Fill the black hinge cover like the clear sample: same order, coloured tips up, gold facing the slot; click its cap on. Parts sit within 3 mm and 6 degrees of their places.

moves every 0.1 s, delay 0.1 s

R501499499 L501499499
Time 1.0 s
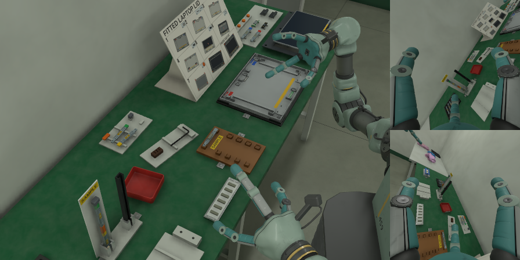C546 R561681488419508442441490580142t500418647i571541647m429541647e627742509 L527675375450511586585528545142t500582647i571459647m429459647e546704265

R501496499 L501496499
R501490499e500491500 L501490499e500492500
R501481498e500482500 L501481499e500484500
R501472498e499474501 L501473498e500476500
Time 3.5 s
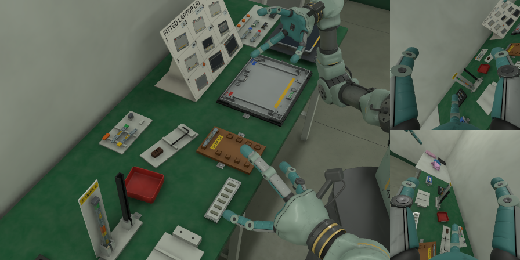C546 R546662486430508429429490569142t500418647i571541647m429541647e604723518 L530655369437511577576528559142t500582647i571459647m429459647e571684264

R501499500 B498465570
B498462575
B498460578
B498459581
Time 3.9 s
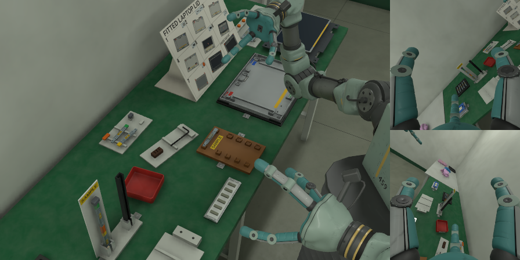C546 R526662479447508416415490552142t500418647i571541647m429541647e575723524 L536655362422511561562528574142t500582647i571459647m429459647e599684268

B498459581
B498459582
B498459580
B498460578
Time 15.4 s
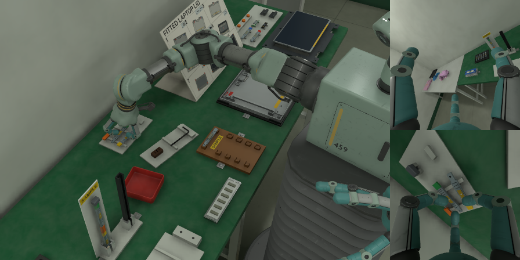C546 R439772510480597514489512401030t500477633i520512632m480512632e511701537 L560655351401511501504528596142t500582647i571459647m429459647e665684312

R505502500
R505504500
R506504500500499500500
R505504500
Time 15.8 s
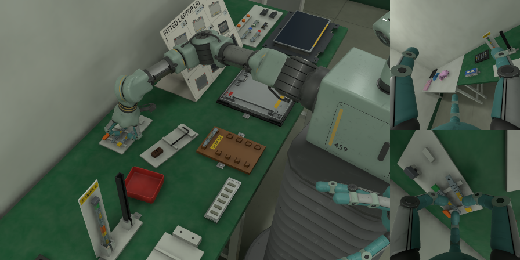C546 R441773510480597514491512401030t500477633i520512632m480512632e512702538 L560655351401511501504528596142t500582647i571459647m429459647e665684312

R505504499
R503504499
R502504499
R501505500
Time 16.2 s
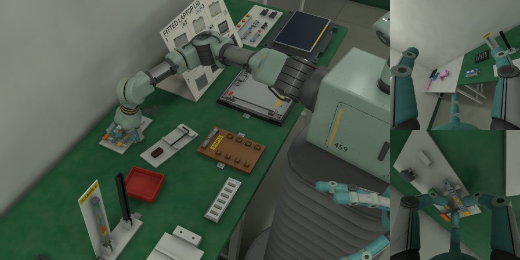C546 R442776510480597514491512401030t500477633i520512632m480512632e512703538 L560655351401511501504528596142t500582647i571459647m429459647e665684312

R501504501
R501503501
R501502500
R501502500
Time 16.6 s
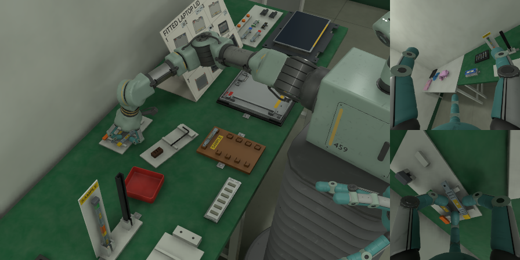C546 R442778510480597514491512401030t500477633i520512632m480512632e512703537 L560655351401511501504528596142t500582647i571459647m429459647e665684312

R501501500
R501501500
hold
R502500500
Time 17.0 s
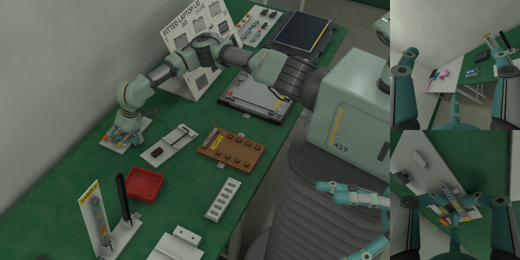C546 R441779510480597514491512401030t500478632i520512632m480512632e512703537 L560655351401511501504528596142t500582647i571459647m429459647e665684312

hold
R502500500t500504500i497498500m503498500
Rt500505500i496498500m504498500
R501498500i496498500m504498500
Rt500503501i496498500m504498500
Rt500502501i496497500m504497500
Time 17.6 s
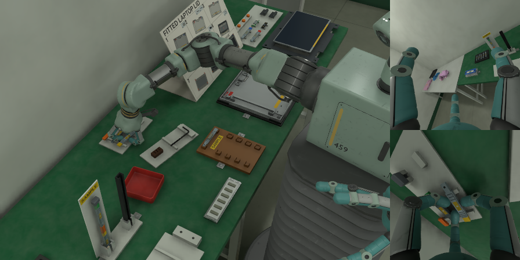C546 R442779510480597514491512401021t500482632i517510633m483510633e512703537 L560655351401511501504528596142t500582647i571459647m429459647e665684312

Rt500498501i501500500m504497500
Ri501500499m505497500
Rt500498500m505498499
Rm505498500
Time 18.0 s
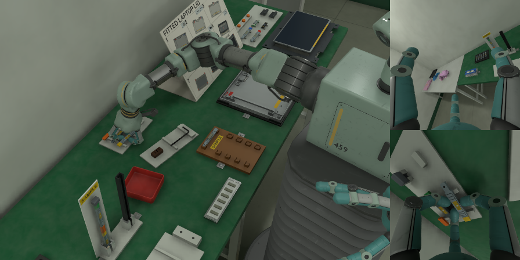C546 R441779510480597514491512401019t500482633i517509633m487507633e512703537 L560655351401511501504528596142t500582647i571459647m429459647e665684312

Rt500502499i496498498m502499498
Rt500504498i493497497m504498496
R501496500t500505498i492496496m505498495
R501493500t500504498
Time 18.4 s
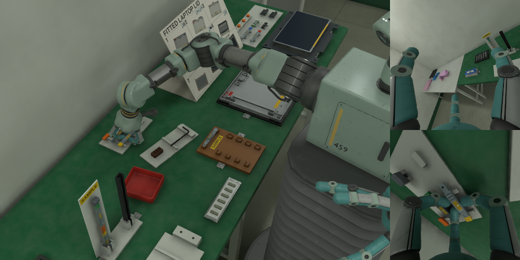C546 R441779510480597514491512401015t500484631i516509632m489505631e512703537 L560655351401511501504528596142t500582647i571459647m429459647e665684312

R501489500
R501485500
R502483500
R501482500e502501501
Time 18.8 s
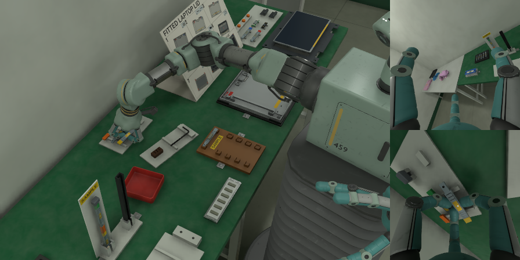C546 R441775510480597514491512401013t500485631i516508632m490504630e512702538 L560655351401511501504528596142t500582647i571459647m429459647e665684312

R502485500e502504500
R501488500e502506499
R501492501e500504499
hold
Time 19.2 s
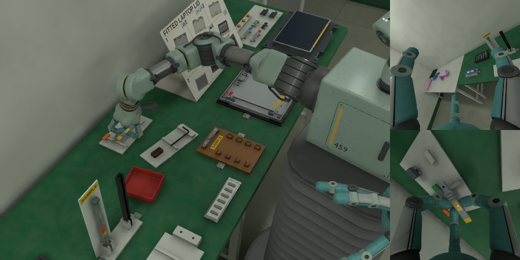C546 R442770510480597514491512401013t500485631i516508632m490504630e513704538 L560655351401511501504528596142t500582647i571459647m429459647e665684312

hold
hold
hold
R503498498500500502500
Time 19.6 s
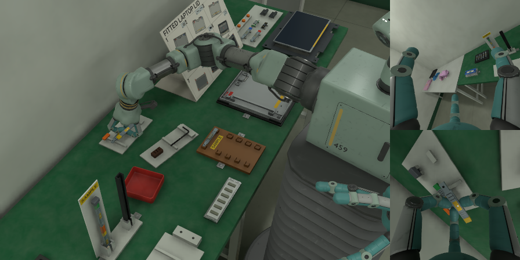C546 R441770510480597514491512401013t500485631i516508632m490504630e513704538 L560655351401511501504528596142t500582647i571459647m429459647e665684312

R504497495500500505500
R507495490500500510500
R509491485500501516500
R510486477499502522500
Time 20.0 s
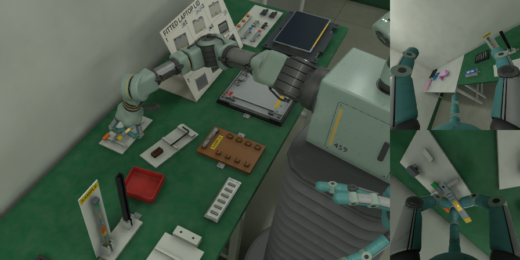C546 R443769507470594514490511401013t500485631i516508632m490504630e518707540 L560655351401511501504528596142t500582647i571459647m429459647e665684312

R510479470498503526500
R508471464496505529500
R506465460494507530500
R503460457492509531500e505528488
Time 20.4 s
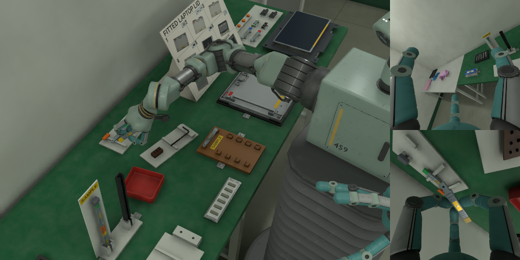C546 R445760495441580513482502402013t500485631i516508632m490504630e525715541 L560655351401511501504528596142t500582647i571459647m429459647e665684312

R501455455490510530500e496529480
R499452453489511529500
R498450453488512527500
R497451453487512525500
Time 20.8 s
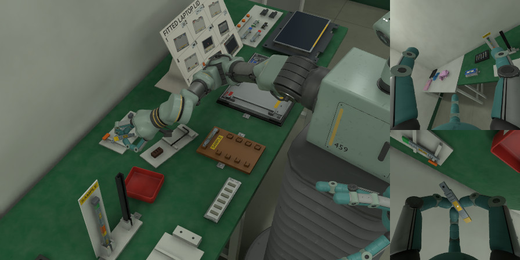C546 R444743478418556513472481406013t500485631i516508632m490504630e522726532 L560655351401511501504528596142t500582647i571459647m429459647e665684312

R497450453485512523500
R499451452484513522500
R500451451484514521500
R503452449484514521500
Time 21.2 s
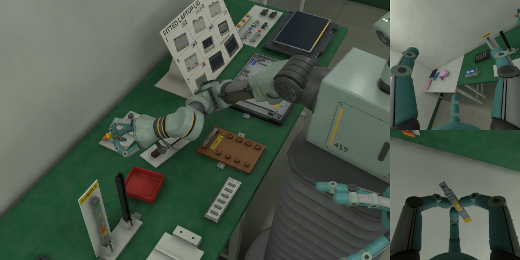C546 R443725461408535519466455418013t500485631i516508632m490504630e513740509 L560655351401511501504528596142t500582647i571459647m429459647e665684312

R505454448483514521500
R510458446483514521500
R514462445482515520500
R519468447483515519500e495502418
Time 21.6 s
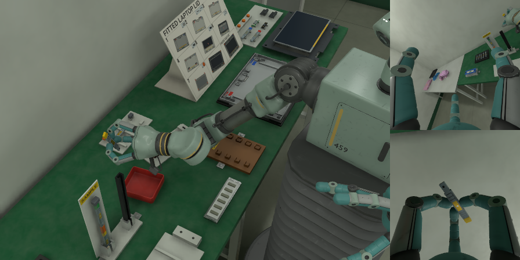C546 R446710442406517531466430437013t500485631i516508632m490504630e508747475 L560655351401511501504528596142t500582647i571459647m429459647e665684312

R522475451485514518500
R522484459488511515500
R520492467491509512500e514503453
R516497478494506508500
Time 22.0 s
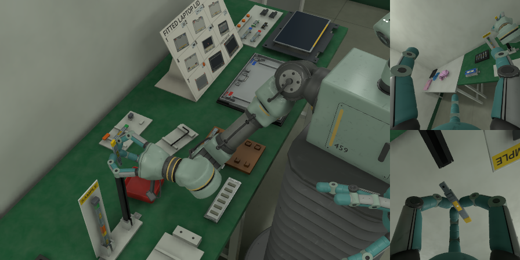C546 R454703427410506543473415455013t500485631i516508632m490504630e510747453 L560655351401511501504528596142t500582647i571459647m429459647e665684312

R511500486496504505500
R506501494
R502502499
R501502501
